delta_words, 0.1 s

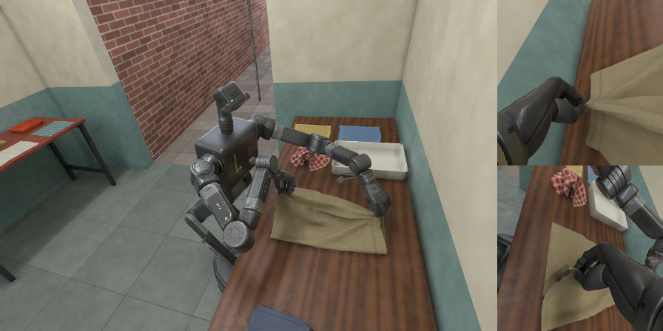R 43 827 923, -5 99 -13, 72 13 69, 0, tips 16 44 122, 22 58 125, 5 58 125, -12 54 122, -28 56 109. L 424 896 807, 21 98 -7, -20 11 97, 0, tips 13 -47 121, 19 -58 126, 3 -55 124, -12 -50 122, -28 -53 109. Base. Camera 986, -8 58 81, 99 13 0

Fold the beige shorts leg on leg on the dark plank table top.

R right 2 down 1 away 4 tipaway 0t503526486i498483493m500491496r500500500l500500500 L right 1 away 1 tipaway 0t506475486i501521491m502506496r500500500l500500500 B500500500
